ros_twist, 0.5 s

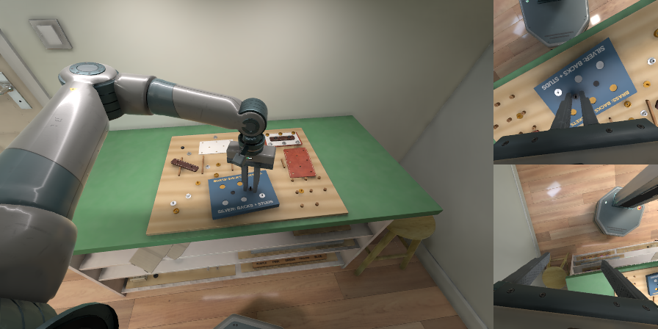R 347 -493 318, 0 0 -100, 0 100 0, 128. L 530 92 42, 0 0 -100, 0 100 0, 20. Base. Head 12 44. Camera 134 16 542, 70 16 -70, 22 -98 0

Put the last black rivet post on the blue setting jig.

right_twist: {linear: {x: 0.000, y: 0.000, z: 0.000}, angular: {x: 0.00, y: 0.00, z: 0.00}}
right_gripper: {position: 0.128}
left_twist: {linear: {x: 0.005, y: -0.001, z: 0.034}, angular: {x: 0.00, y: 0.00, z: 0.00}}
left_gripper: {position: 0.020}
cmd_vel: {linear: {x: 0.000, y: 0.000}, angular: {z: 0.000}}
head: {pan: 0.00, tilt: 0.00}
